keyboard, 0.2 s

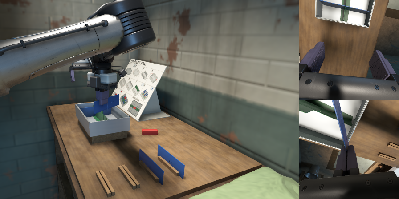R -163 222 801, 0 100 -1, 88 0 -48, 1. L -308 194 1086, 16 94 -31, -89 0 -46, 94. Camera 1203, 1 26 97, 100 -3 0

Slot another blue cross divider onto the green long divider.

R> a26 w49 e11 x1
